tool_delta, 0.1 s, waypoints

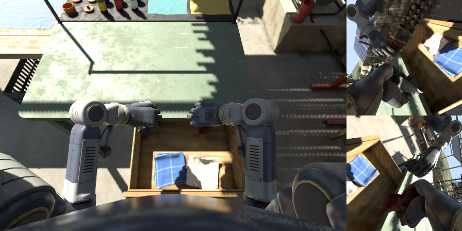R 99 572 258, 0 92 39, -100 0 -1, 26, tips 16 21 124, 21 63 125, 4 62 125, -12 58 121, -28 59 110. L -96 573 257, 0 92 39, -100 0 0, 31, tips 15 -24 124, 21 -70 125, 4 -70 125, -13 -70 122, -27 -72 109. Base. Head 0 64. Camera 1480, 0 90 44, 100 0 0

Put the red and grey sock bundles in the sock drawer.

R500501500500500500497t499502500i500499500m500499500r500499500l500501500 L500500500500501500499t499499500i500500500m500501500r500499500l500500500 B498494500 E500496
